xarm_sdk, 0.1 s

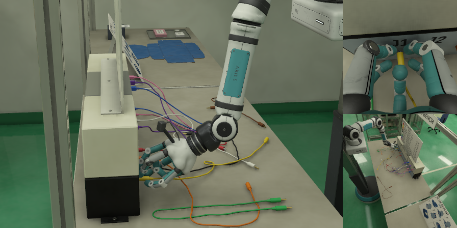R 672 266 66, 82 -8 -57, -52 -54 -66, 30, tips 0 -23 146, 24 -8 146, 15 19 143, 13 -17 93, -23 -6 142. Base. Camera 770 1525 716, -12 -93 -35, -99 13 0
arm.set_servo_cartesian([671.8, 266.4, 66.1, -130.8, -29.2, -73.1])
arm.set_gripper_position(159)
arm.move_thumb(0.0, -23.2, 145.6)
arm.move_index(23.6, -8.0, 146.3)
arm.move_middle(14.9, 18.5, 142.6)
arm.move_ring(12.7, -17.2, 93.4)
arm.move_little(-22.9, -5.8, 141.9)
base.move(0.0, 0.0, 0.0)

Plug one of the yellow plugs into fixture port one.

arm.set_servo_cartesian([670.3, 265.8, 65.6, -131.6, -28.9, -72.2])
arm.set_gripper_position(162)
arm.move_thumb(0.0, -24.2, 146.0)
arm.move_index(23.7, -8.1, 146.3)
arm.move_middle(14.8, 18.6, 142.7)
arm.move_ring(12.5, -17.3, 93.7)
arm.move_little(-23.6, -5.8, 141.8)
base.move(-0.1, 0.1, 0.0)
